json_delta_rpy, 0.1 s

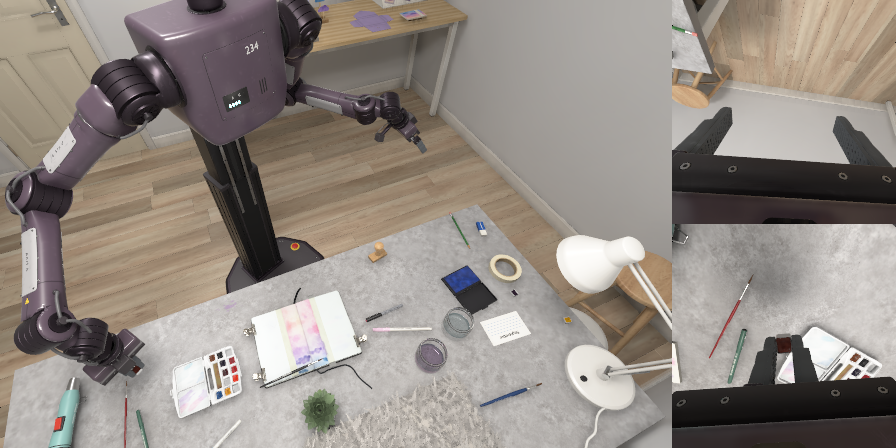R 260 -571 875, 0 -1 -100, -20 98 -1, 16. L 305 516 979, 22 52 -82, -94 34 -4, 110. Base. Camera 802 -387 1776, -43 43 -79, 72 69 -1

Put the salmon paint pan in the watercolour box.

{"right": {"position": {"x": 17.5, "y": 16.8, "z": 0.0}, "rotation": {"roll": 0.2, "pitch": -0.1, "yaw": -3.1}, "grip": 0.10}}
